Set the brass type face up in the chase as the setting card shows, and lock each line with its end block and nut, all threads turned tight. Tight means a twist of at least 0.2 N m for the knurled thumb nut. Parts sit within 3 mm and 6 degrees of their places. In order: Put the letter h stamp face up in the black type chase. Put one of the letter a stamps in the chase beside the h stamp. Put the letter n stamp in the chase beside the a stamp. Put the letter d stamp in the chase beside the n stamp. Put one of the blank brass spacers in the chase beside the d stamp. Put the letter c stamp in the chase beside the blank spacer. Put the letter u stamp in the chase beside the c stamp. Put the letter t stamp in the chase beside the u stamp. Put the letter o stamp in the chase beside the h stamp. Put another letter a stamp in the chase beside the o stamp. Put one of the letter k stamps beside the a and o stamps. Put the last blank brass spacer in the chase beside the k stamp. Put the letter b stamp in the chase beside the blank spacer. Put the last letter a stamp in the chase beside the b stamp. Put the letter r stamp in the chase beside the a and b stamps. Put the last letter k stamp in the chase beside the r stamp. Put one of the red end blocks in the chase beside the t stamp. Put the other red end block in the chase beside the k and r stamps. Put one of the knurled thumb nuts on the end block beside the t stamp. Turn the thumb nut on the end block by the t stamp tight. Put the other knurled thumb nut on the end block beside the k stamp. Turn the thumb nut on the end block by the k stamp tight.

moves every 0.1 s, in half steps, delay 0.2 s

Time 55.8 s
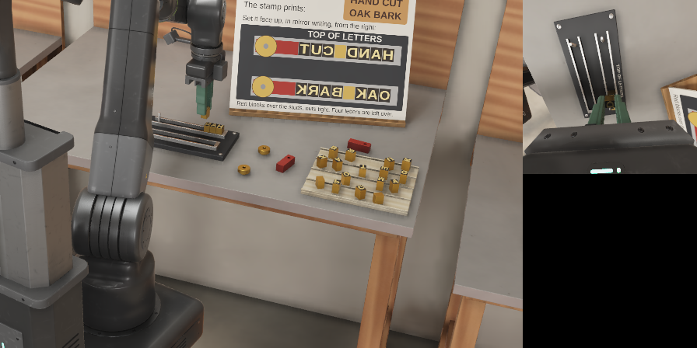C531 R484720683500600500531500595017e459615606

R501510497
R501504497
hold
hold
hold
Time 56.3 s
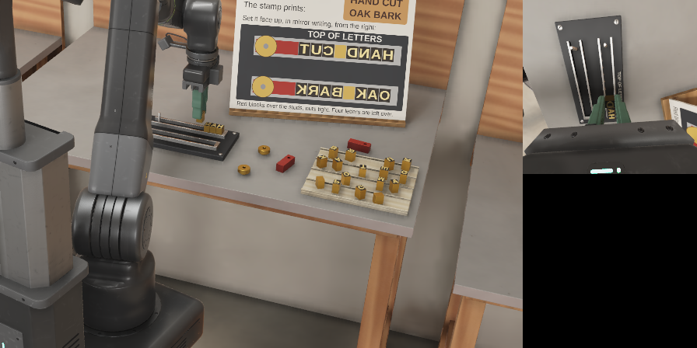C531 R482723684499600500527500596017e459616608

R501498497
R502498496
hold
R502498496
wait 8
R501506497
R501516497
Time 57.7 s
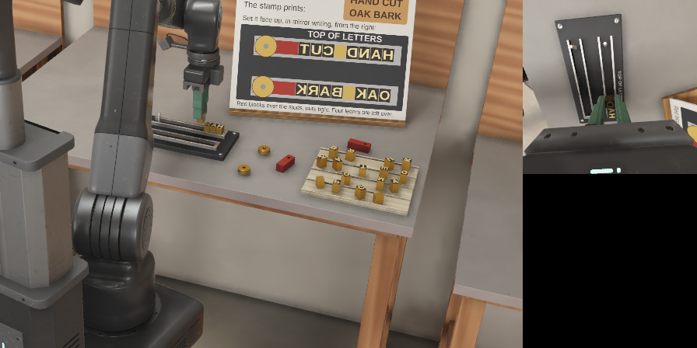C531 R482723683499600500527500596017e459616608

R501520497
R499518498
R499514498
R501512497
R502510496
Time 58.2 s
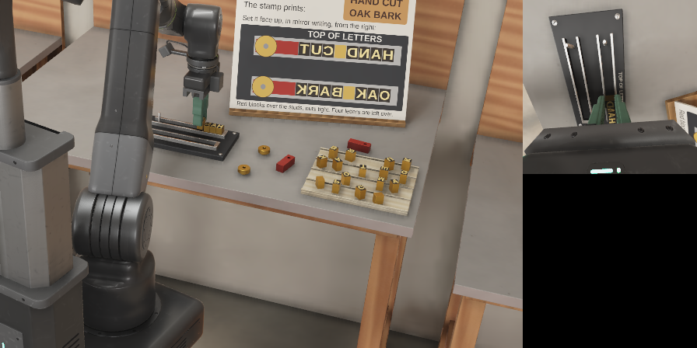C531 R482727683499600500527500596017e459617610

R505508497
hold
hold
R501498497
hold
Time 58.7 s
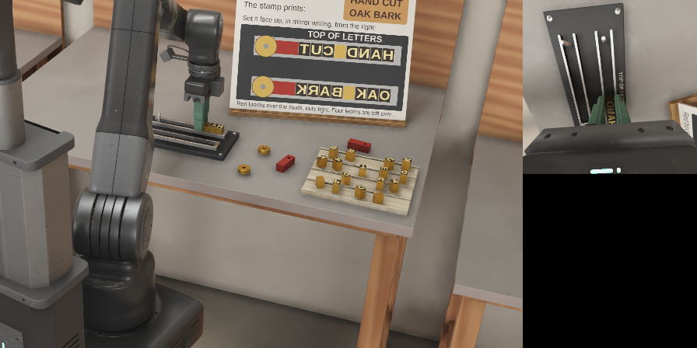C531 R483730683499600500527500596017e459618611

R501498497500500500510
R501498497499500498507
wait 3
R499490498
R499482498
R501476497
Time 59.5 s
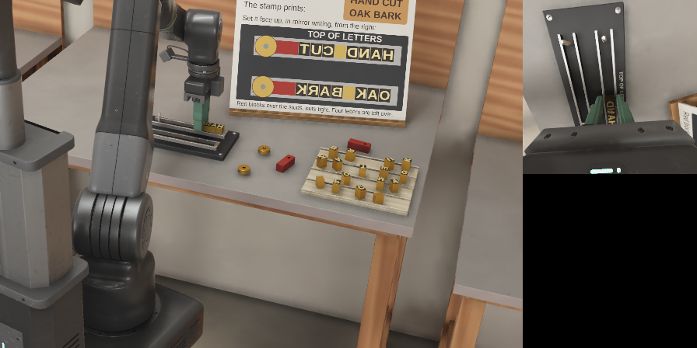C531 R483729683500600499527500596024e459618611

R502474496
R514476489501496502500
R527480476501494502500
R550486459500490500500
R569488444500484500500
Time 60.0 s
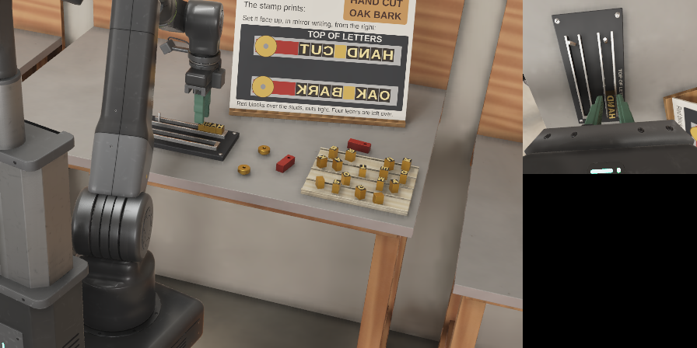C531 R484724682500600500525500597024e459616608

R584488432502482499500
R591490427502482499500
R594494424499482498500
R594496424499482498500
R594498424499482498500
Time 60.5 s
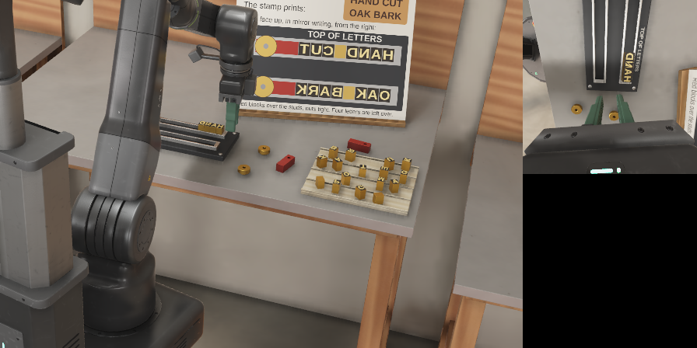C531 R503721668500600501512499599024e466612599

R593500426500482500500
R593502426500482500500
R593504426499482498500
R586506431499482498500
R577508439499482498500
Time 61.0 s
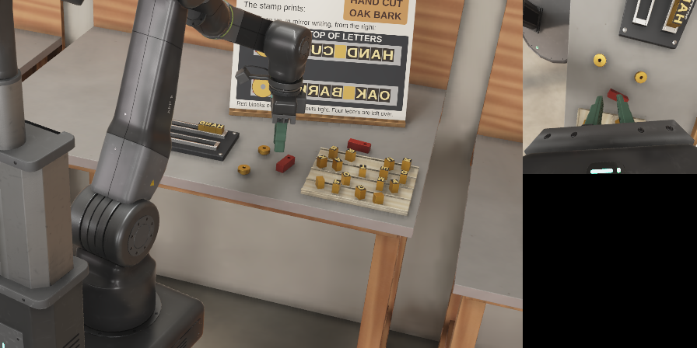C531 R528721648499600501495499600024e475611592

R558510453499486498500
R537512469499490498500
R516512485
R504512495
R497508499
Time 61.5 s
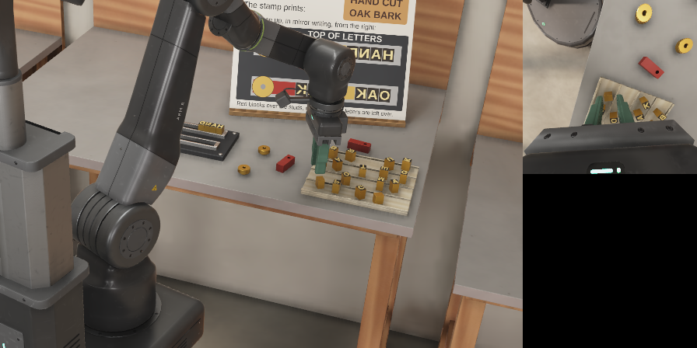C531 R547724635500600500481500598024e484613590

hold
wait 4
R497500499
hold
hold
R498498501
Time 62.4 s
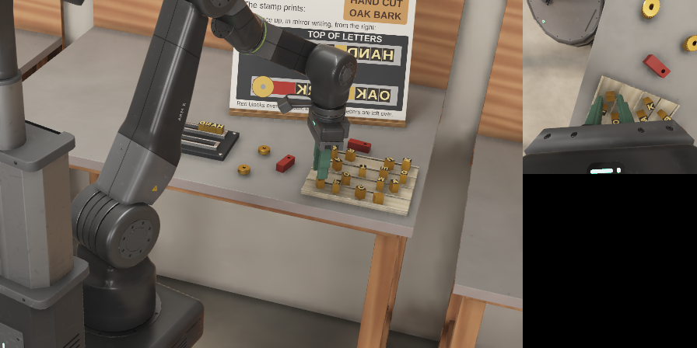C531 R547726634500600500481500598024e485613591

hold
R497500499
R496508498500496500500
R497516499500494500500
R499518498500494500500
R499516498
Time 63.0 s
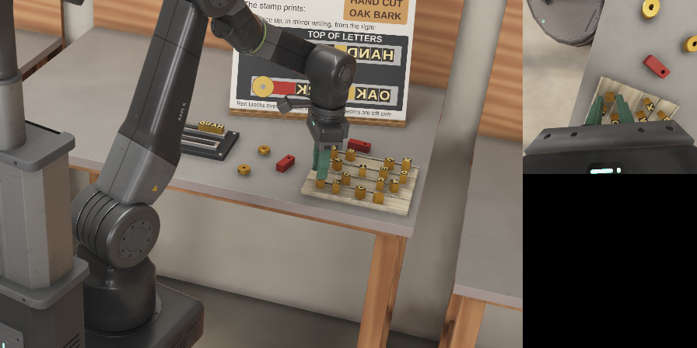C531 R547727634500600500480500598024e485613591

R499510498
R497506499500500500488
hold
hold
hold
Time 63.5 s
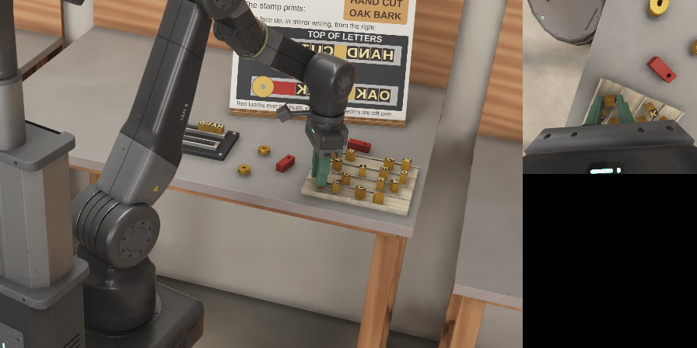C531 R547730634500600500477500597024e487615593

R499498498
hold
R499496498
R499486498500500500493
R499474498500500500504
R497464499
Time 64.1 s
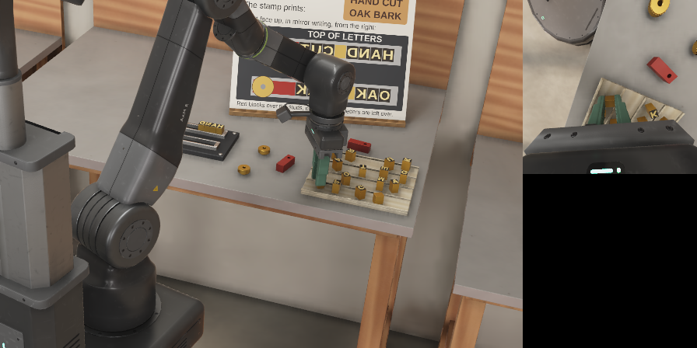C531 R547730634500600500477500597017e487615593

R496460500
R485464510502504499500
R468472520500508500500
R445480540500514500500
R426482555500516500500
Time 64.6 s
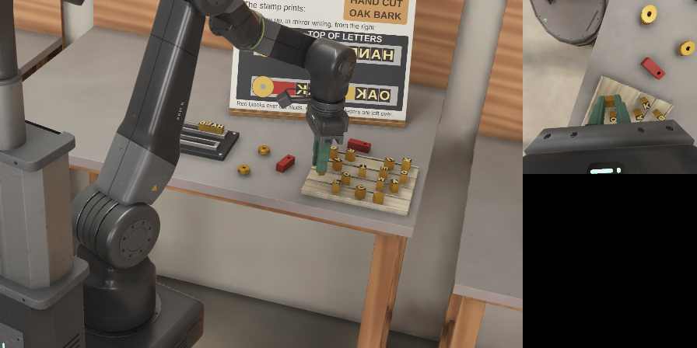C531 R546722635500600500478500598017e483612590

R409486565500518500500
R400486571501520502500
R400490574501520502500
R400492574501520502500
R400496574501520502500
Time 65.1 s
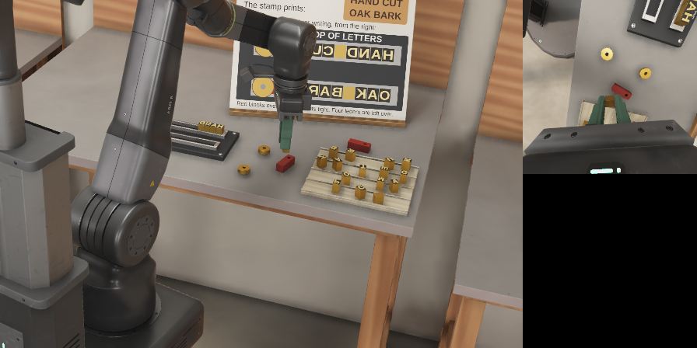C531 R526718650500600499494501600017e473610591

R398498575500518500500
R400500574500518500500
R402502572503520501500
R408506568503520501500
R416508561501518502500
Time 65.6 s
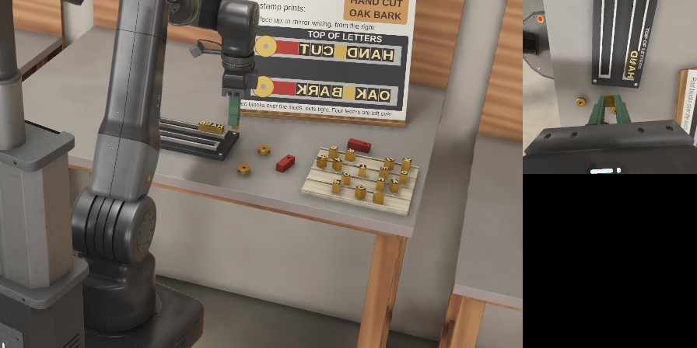C531 R499717670501600499511501599017e464612598

R436512545501514502500
R459514529501510502500
R481516512
R495514503500502500500
R501510497
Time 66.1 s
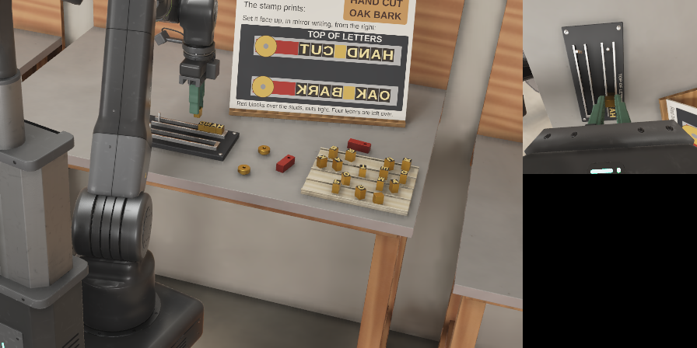C531 R480720684500600500526500597017e457615607

R501506497
hold
hold
hold
hold
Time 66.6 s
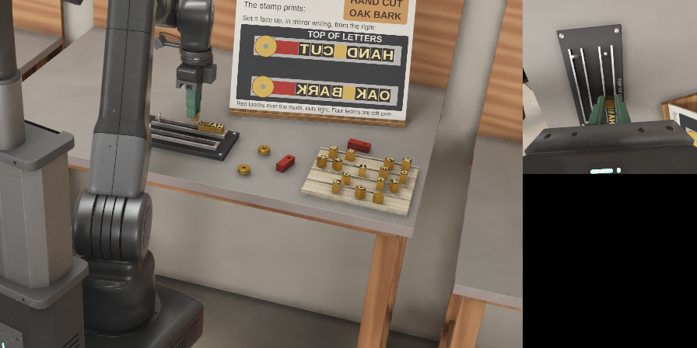C531 R479723685500600500527500596017e457616608

hold
R502498496
hold
R502498496
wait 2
R499506498
R499514498
R499518498
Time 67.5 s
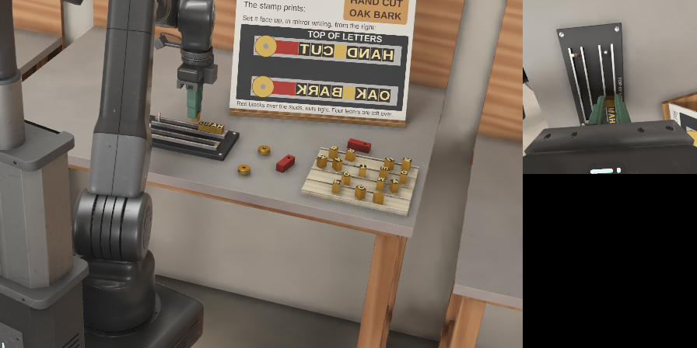C531 R479723684500600500527500596017e457616608

R501518497
R501516497
R501514497
R502510496
R504506495
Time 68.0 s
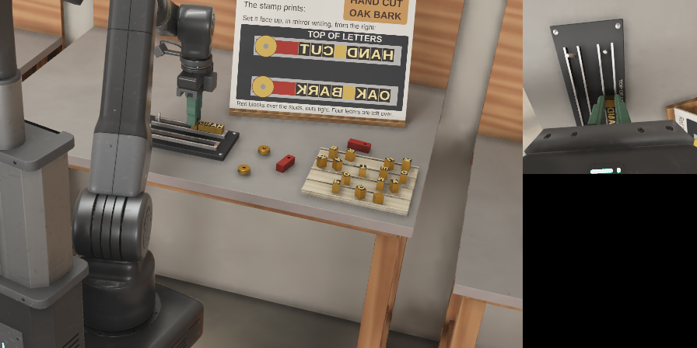C531 R479728684500600500527500596017e457617611

hold
R501500497
hold
hold
R501498497500500500510
R501498497500500500507
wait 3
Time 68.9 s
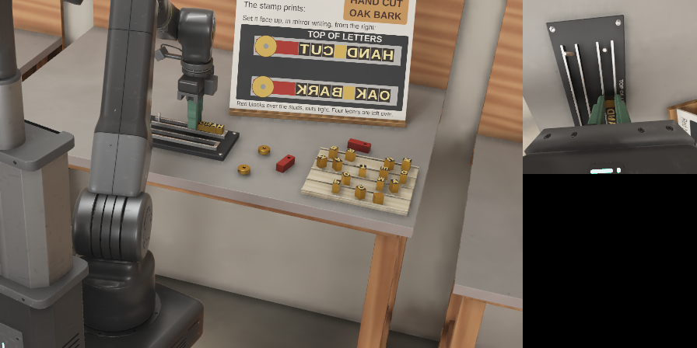C531 R480729684500600500527500596017e458618611

hold
hold
R499490498
R499482498
R501476497
R502474496500502500500
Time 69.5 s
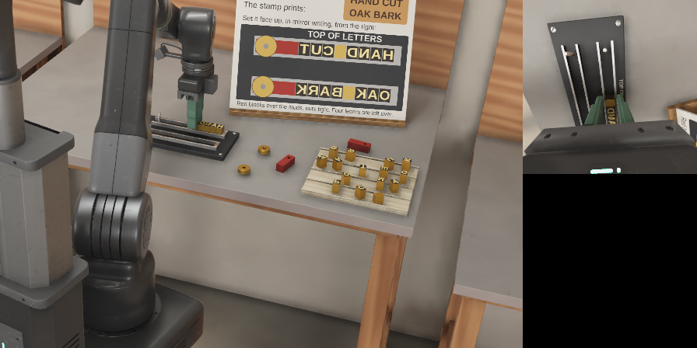C531 R480728684500600500527500596024e458618611

R516476488500514500500
R534482476500530500500
R561486458500552500500
R583488444500572500500
R601488431502580499500
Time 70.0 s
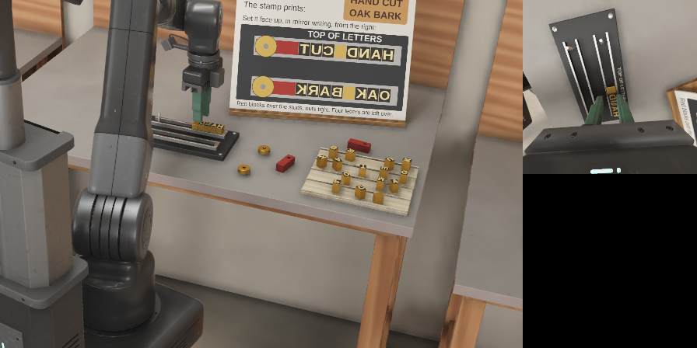C531 R485723681500600499541500591024e459615607

R609492425502582499500
R612492423500582500500
R612496423500582500500
R612496423499580498500
R612498423499580498500
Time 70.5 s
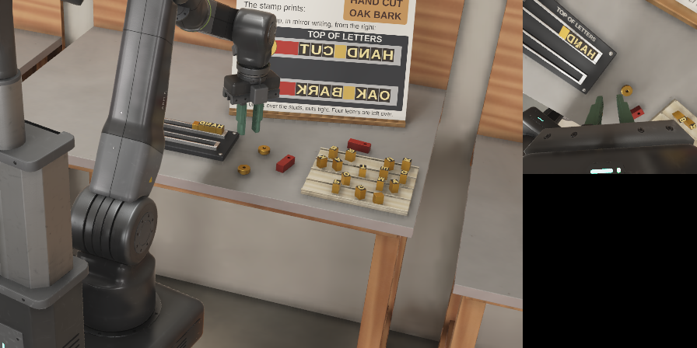C531 R513721663499600500592500539024e469612598

R612500423500582500500
R612502423500582500500
R613502425497580499500
R610504427497580499500
R603506431499582498500
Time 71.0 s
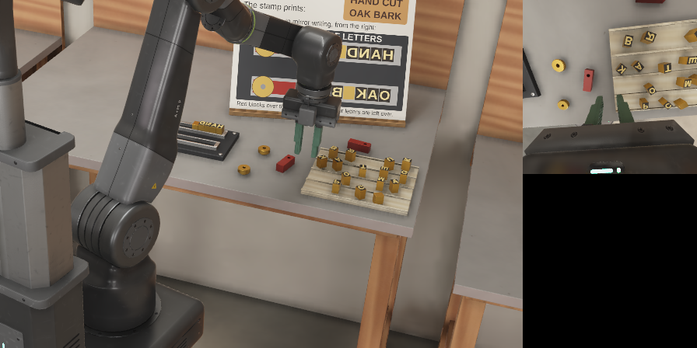C531 R543721643499600501594501465024e481613593

R592508436499578498500
R569508451499562498500
R544510469499542498500
R520510487501520497500
R504512495
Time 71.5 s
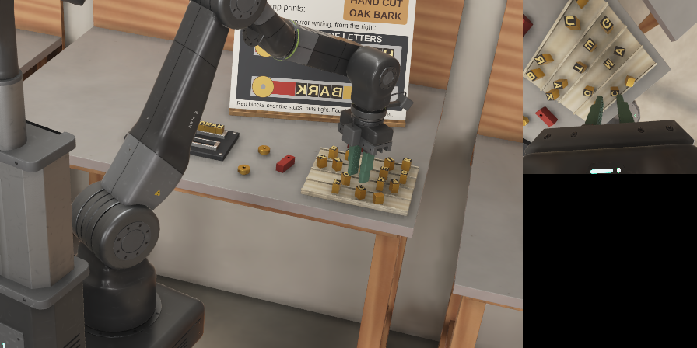C531 R567723628499600500553500415024e495617591

R497508499500500500500
R497504499
hold
hold
hold
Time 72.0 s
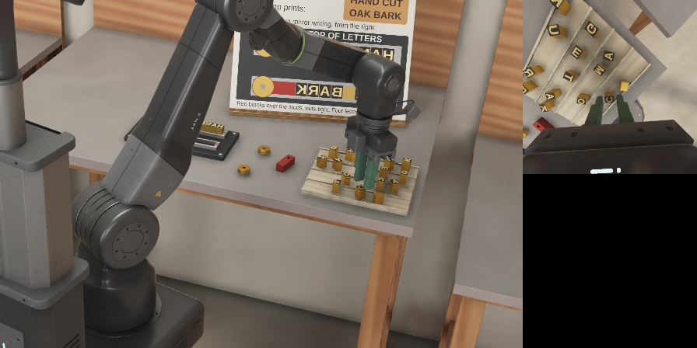C531 R569726627500600500548500412024e498619592

hold
hold
R496498500
hold
R496498500
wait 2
R499504498
R500508500500498500500
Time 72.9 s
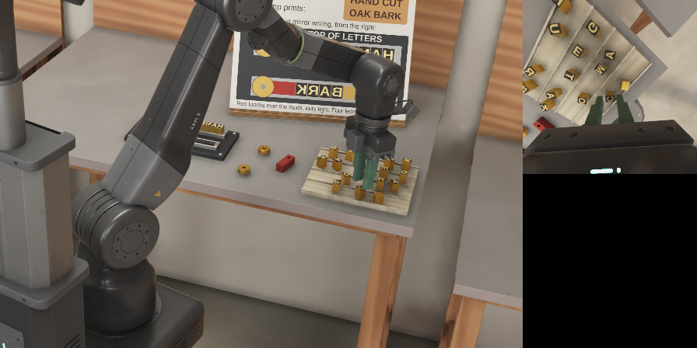C531 R568726627500600500548500412024e498619592

R500510500
R498508501
R497510499
R497512499
R499510498
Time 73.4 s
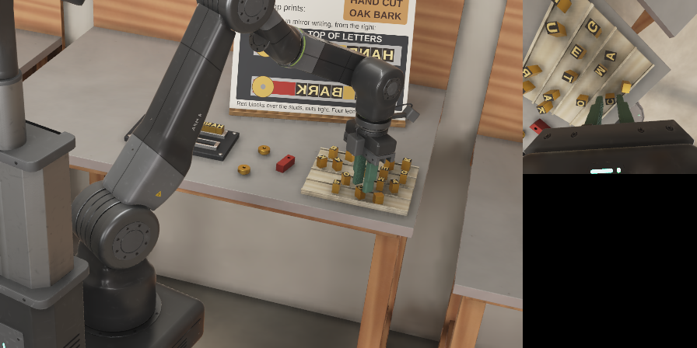C531 R569728627500600500549500413024e499619592

R499506498500500500488
hold
hold
hold
hold
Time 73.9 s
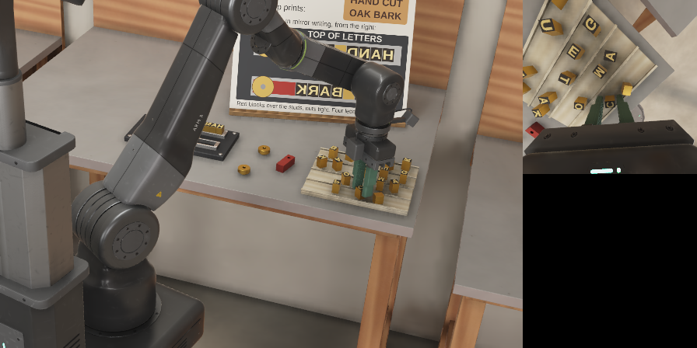C531 R569731627499600500549500413022e500620593

hold
R497496499502500499493
R497486499502500499504
R497474499
R497464499
R496458500500498500500
R484464508500488500500
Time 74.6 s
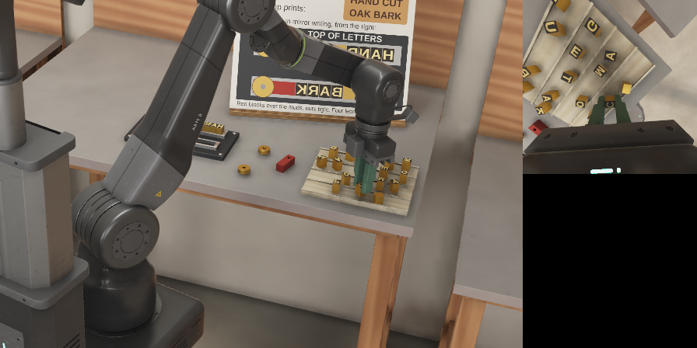C531 R569728627500600501549500413017e499619592

R467474519500474500500
R443484534500454500500
R420484546500436500500
R405486559500428500500
R396488564500428500500
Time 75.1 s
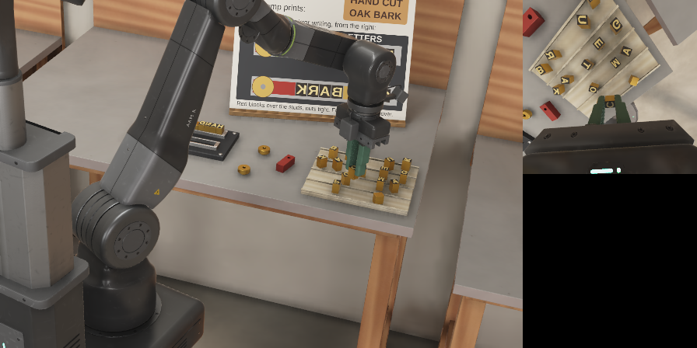C531 R562720631500600500565500424017e492616591

R394490565500430500500
R394490565500428500500
R394492565500428500500
R394494565501428502500
R394496565501428502500
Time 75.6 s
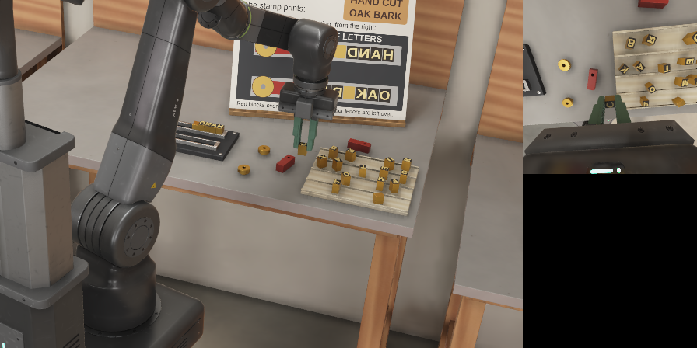C531 R536718648500600500598500480017e478612593

R396498564501430502500
R396498564500430500500
R396500564500428500500
R394502565501428502500
R396504564501428502500
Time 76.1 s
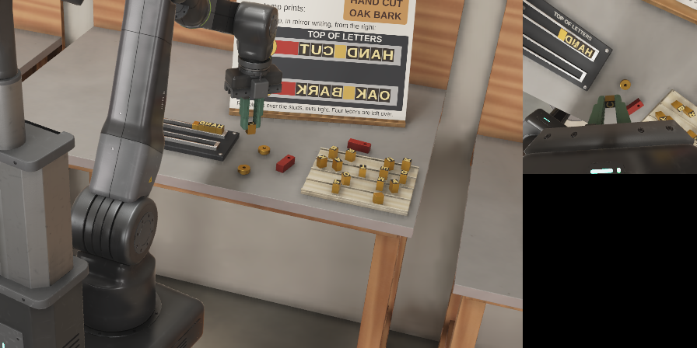C531 R508717665500600500589500545017e467611597

R403506560501428502500
R413508553501432502500
R436510541501448502500
R458512524500464500500
R480514510500482500500
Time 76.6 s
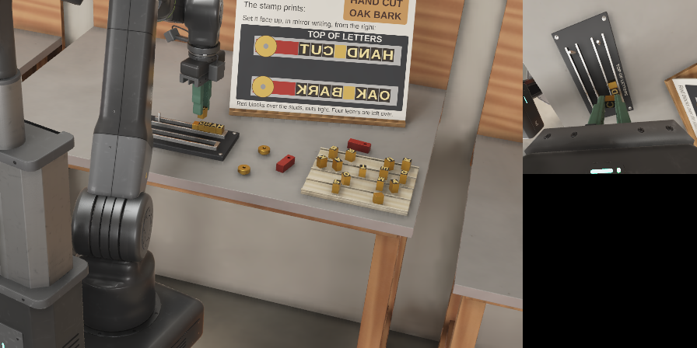C531 R481719682500600500543500590017e458614605

R494514502
R501510497501500502500
R502504496
hold
hold
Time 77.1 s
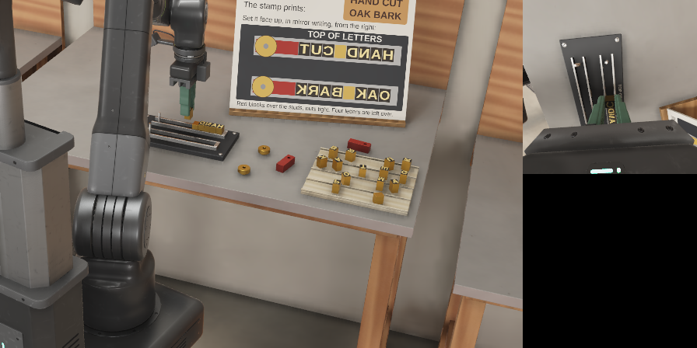C531 R475722686500600500527500596017e456616609

hold
hold
hold
R502498496
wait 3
R501508497
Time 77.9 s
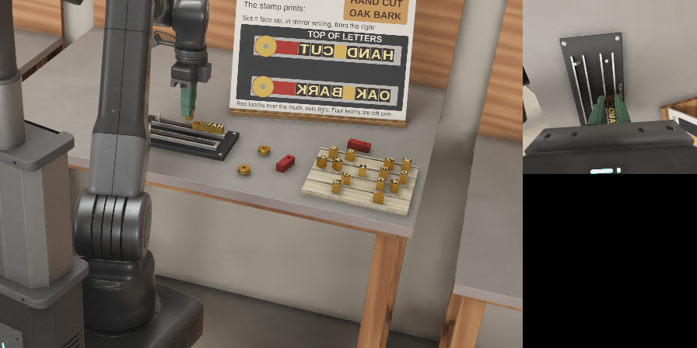C531 R476723685500600500527500596017e456616608

R501516497
R500520500
R500516500502500499500
R501516497
R500514496
R502510496
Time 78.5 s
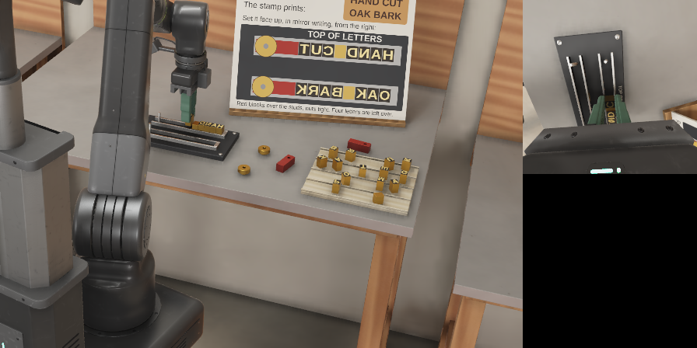C531 R476727685500600500527500596017e456617610

R505506497
hold
hold
hold
R499498498500500500510
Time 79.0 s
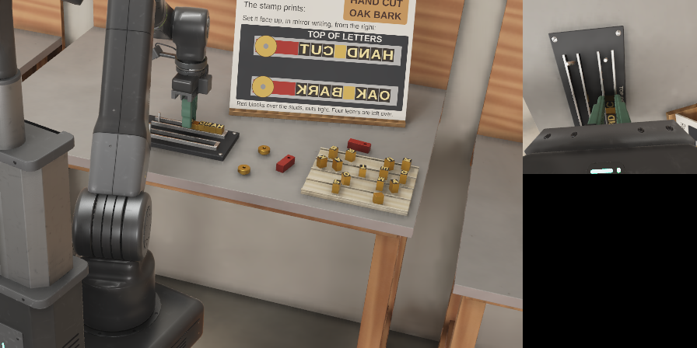C531 R476729685500600500527500596017e456618612

R499498498500500500507
hold
R501498497
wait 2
R501494497
R501486497
R501478497
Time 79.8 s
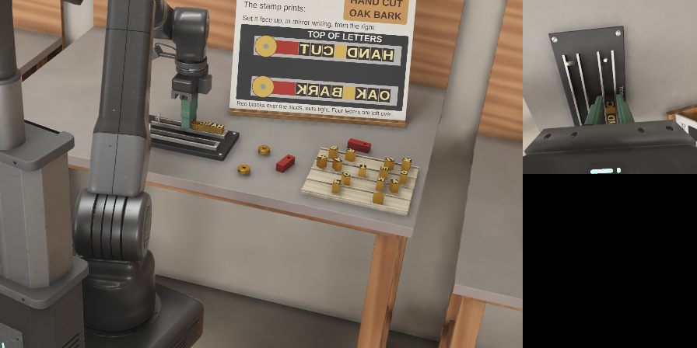C531 R476729685500600500527500596024e456618612

R501474497
R508476495500506500500
R525480491500518500500
R552484485500536500500
R580488477500556500500
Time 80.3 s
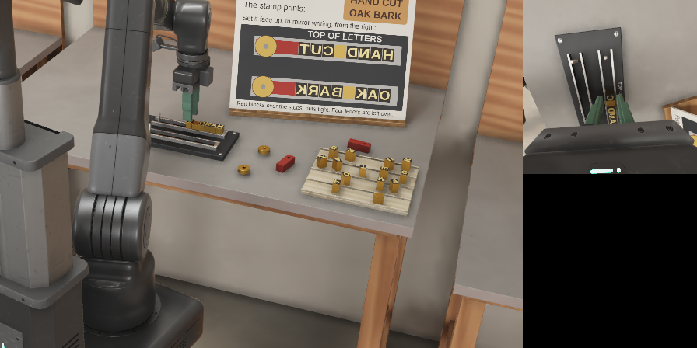C531 R478724685500600500530500595024e457616609

R603490472500568500500
R615492469500572500500
R623492466500572500500
R625494465500570500500
R625494465499570498500
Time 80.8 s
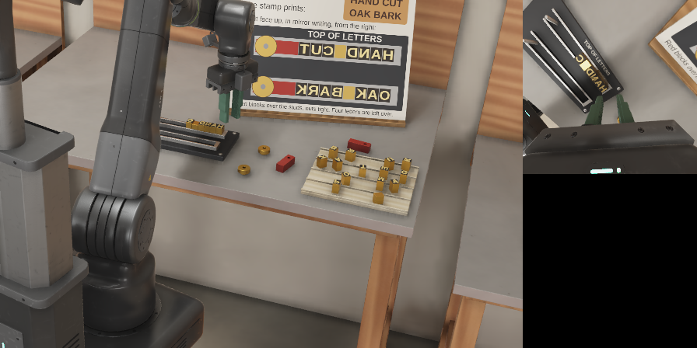C531 R502722679499600500576500565024e466616607

R623496466499572498500
R623498466501572497500
R623498466502572499500
R623498466500570500500
R624500468499570498500
